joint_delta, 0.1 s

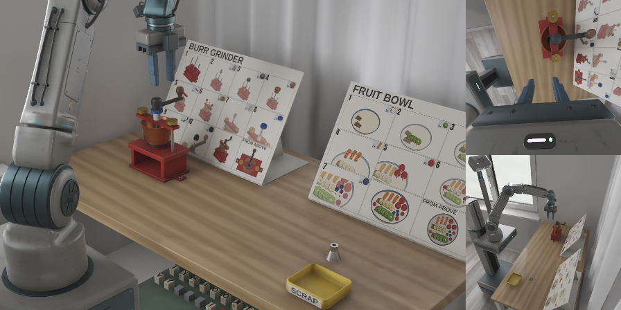R joints -29 27 -4 79 2 74 117, 555 246 281, 0 0 -100, 100 -3 0, 37. Torso joints 494. Camera -546 -1069 858, 65 64 -41, 70 -71 1

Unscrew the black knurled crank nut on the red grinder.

R453562482414515521651500
